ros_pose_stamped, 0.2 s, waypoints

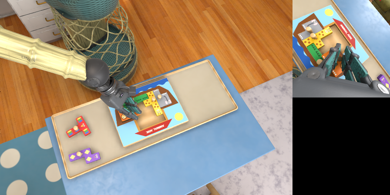R 748 -318 915, 51 18 -84, 34 -94 0, 14. Camera 960 -483 1694, -26 29 -92, 68 73 4
pose: {position: {x: 0.7479, y: -0.3178, z: 0.9155}, orientation: {x: -0.946, y: -0.165, z: -0.276, w: 0.047}}
gripper: {position: 0.0141}

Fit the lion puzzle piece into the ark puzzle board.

pose: {position: {x: 0.7489, y: -0.3178, z: 0.9155}, orientation: {x: -0.945, y: -0.165, z: -0.278, w: 0.048}}
gripper: {position: 0.0000}
